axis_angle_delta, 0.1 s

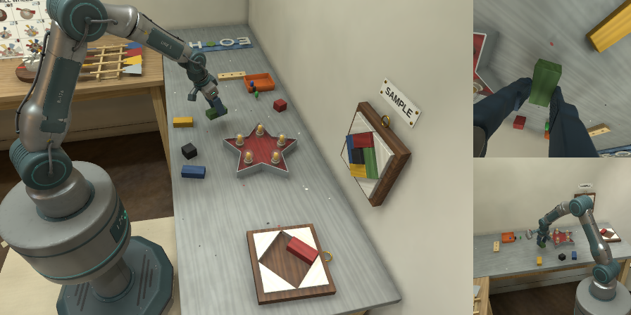R 519 383 89, 28 20 -94, -50 87 4, 36. Base. Camera 526 -620 822, 6 70 -72, 100 -8 0

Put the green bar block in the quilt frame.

position: 2.0 -7.2 3.4; rotation: -0.78 -0.31 0.54 2.8; gripper: 2.9
